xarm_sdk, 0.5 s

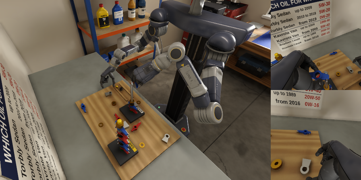R 482 -249 76, 19 43 -88, 91 -41 0, 41, tips 15 9 124, 15 85 125, 6 43 74, -10 40 66, -22 39 59. L 452 40 330, -5 -46 -89, -99 12 0, 11, tips 15 -29 124, 16 -64 125, 6 -45 63, -11 -43 56, -22 -42 51. Base. Camera 792 462 808, -43 -55 -72, -79 61 1
right.set_servo_cartesian([482.3, -249.3, 76.5, 179.9, -28.0, 66.0])
right.set_gripper_position(361)
right.move_thumb(15.1, 8.6, 124.4)
right.move_index(15.1, 85.2, 125.4)
right.move_middle(6.3, 43.5, 73.9)
right.move_ring(-10.0, 40.2, 65.7)
right.move_little(-21.6, 39.0, 59.4)
left.set_servo_cartesian([451.8, 39.8, 329.8, 179.9, -27.6, -96.6])
left.set_gripper_position(93)
left.move_thumb(14.8, -28.8, 124.4)
left.move_index(15.6, -63.9, 125.3)
left.move_middle(6.3, -44.6, 62.6)
left.move_ring(-10.5, -42.6, 55.6)
left.move_little(-22.2, -42.0, 50.6)
base.move(0.0, 0.0, 0.0)

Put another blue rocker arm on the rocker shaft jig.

right.set_servo_cartesian([494.6, -234.0, 49.1, 179.9, -28.0, 65.0])
right.set_gripper_position(360)
right.move_thumb(15.2, 8.8, 124.4)
right.move_index(15.0, 84.8, 125.4)
right.move_middle(6.3, 43.5, 73.8)
right.move_ring(-10.1, 40.9, 64.8)
right.move_little(-21.4, 39.0, 59.4)
left.set_servo_cartesian([457.1, 19.9, 325.3, 179.9, -27.7, -96.7])
left.set_gripper_position(0)
left.move_thumb(15.4, -39.8, 121.8)
left.move_index(16.6, -53.2, 122.0)
left.move_middle(6.3, -44.9, 63.3)
left.move_ring(-10.7, -42.8, 55.4)
left.move_little(-21.5, -41.6, 50.8)
base.move(-0.1, 0.1, 0.0)
